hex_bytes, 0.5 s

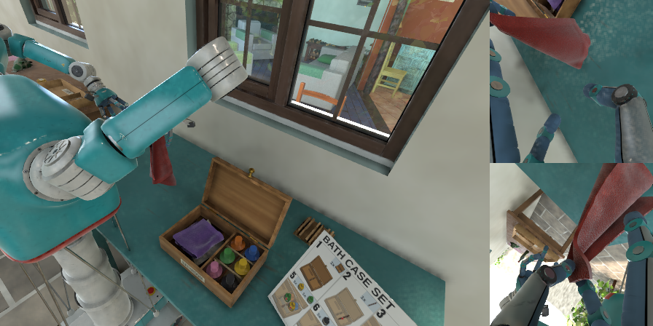R -281 465 778, -57 71 42, -59 0 -81, 0, tips 0 -3 125, 76 0 122, 0 10 126, -75 0 122. L -453 500 879, 64 72 -27, -59 22 -78, 40, tips 0 27 123, 94 0 111, 0 -27 123, -94 0 111. Base. Camera 811, 6 61 79, 100 -10 0

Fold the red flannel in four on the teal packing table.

78D8158027FD7E5804FFF8008008008008008008008008008008008006838A38FBA03998588AF3800800800800800800800800800800800800800800800
